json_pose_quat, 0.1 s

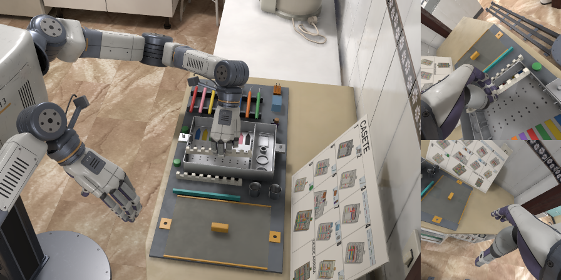R 450 -150 268, 0 0 -100, 100 0 0, 96, tips 15 -12 123, 21 106 124, 4 106 125, -13 107 122, -28 104 102. L 563 241 78, 2 10 -100, -14 99 9, 3, tips 16 -38 125, 22 -57 125, 5 -55 123, -9 -33 68, -19 -35 61. Base. Camera 840 -688 1078, -22 67 -71, 94 33 2
{"right": {"position": [0.450, -0.150, 0.268], "rotation": [0.000, -0.707, -0.707, 0.000], "gripper": 0.096, "thumb": [0.015, -0.012, 0.123], "index": [0.021, 0.106, 0.124], "middle": [0.004, 0.106, 0.125], "ring": [-0.013, 0.107, 0.122], "little": [-0.028, 0.104, 0.102]}, "left": {"position": [0.563, 0.241, 0.078], "rotation": [0.013, -0.072, 0.996, 0.047], "gripper": 0.003, "thumb": [0.016, -0.038, 0.125], "index": [0.022, -0.057, 0.125], "middle": [0.005, -0.055, 0.123], "ring": [-0.009, -0.033, 0.068], "little": [-0.019, -0.035, 0.061]}, "base": [0.000, 0.000, 0.000]}

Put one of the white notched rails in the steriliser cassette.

{"left": {"position": [0.563, 0.241, 0.068], "rotation": [0.014, -0.072, 0.996, 0.047], "gripper": 0.000, "thumb": [0.016, -0.049, 0.121], "index": [0.021, -0.051, 0.123], "middle": [0.005, -0.050, 0.120], "ring": [-0.010, -0.033, 0.067]}}
